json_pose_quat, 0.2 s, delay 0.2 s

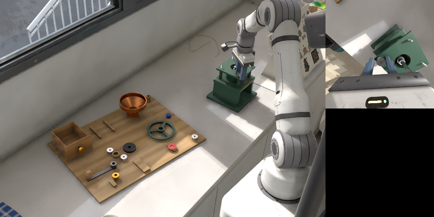R 507 -390 178, 1 -1 -100, 87 -49 1, 34. Base. Camera -281 953 1233, 52 -57 -64, -73 -69 2
{"arm": {"position": [0.507, -0.390, 0.178], "rotation": [0.007, 0.864, 0.504, -0.001], "gripper": 0.034}, "base": [0.000, 0.000, 0.000]}

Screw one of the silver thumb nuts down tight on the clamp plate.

{"arm": {"position": [0.510, -0.391, 0.178], "rotation": [0.011, 0.548, 0.836, -0.004], "gripper": 0.033}}
